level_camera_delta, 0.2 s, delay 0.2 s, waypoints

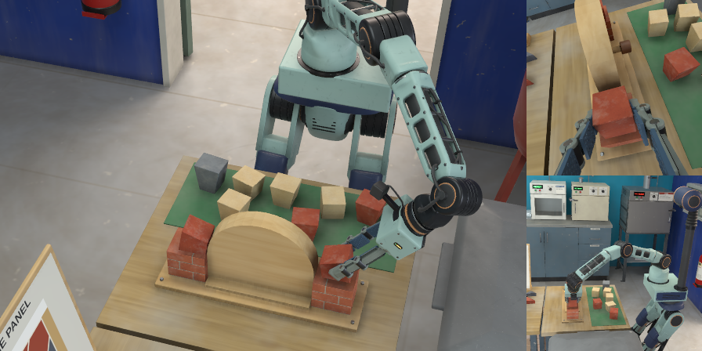R 173 1253 1130, -62 77 17, 26 0 97, 49. Base. Camera 1372, 1 68 74, 100 -1 0

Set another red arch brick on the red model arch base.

R488508504500500499491 B500500500
